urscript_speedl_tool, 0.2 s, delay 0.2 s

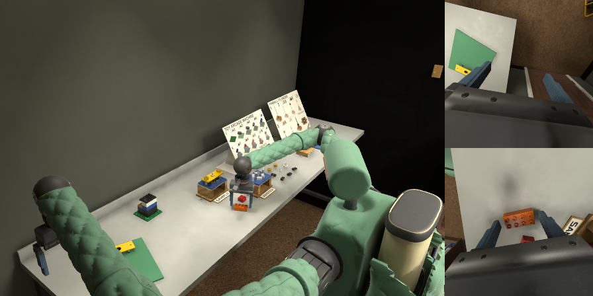R 107 976 1445, 0 100 0, -98 0 18, 80. L -410 692 754, 0 100 0, -64 0 -77, 110. Base. Camera 1009, 1 43 90, 100 -2 0

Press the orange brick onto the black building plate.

speedl(in_tool([0.001, -0.001, 0.015, 0.00, 0.00, 0.00]), a=5) # right
rq_move(140) # right
speedl(in_tool([0.000, 0.000, 0.000, 0.00, 0.00, 0.00]), a=5) # left
rq_move(0) # left
set_base([0.000, 0.000, 0.00])
